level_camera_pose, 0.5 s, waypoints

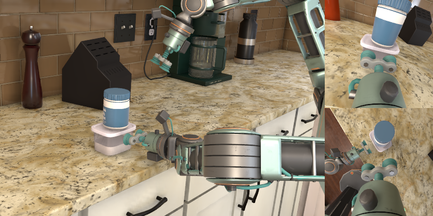R 10 250 1180, -43 90 -8, -56 -19 81, 40. L -49 441 1114, -78 10 62, 62 0 78, 40. Camera 1475, 2 30 95, 100 -7 0
R503563545457590492444481581040 L488610528422510562562500578040

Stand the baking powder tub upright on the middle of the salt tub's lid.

R504562545455589491445481581040
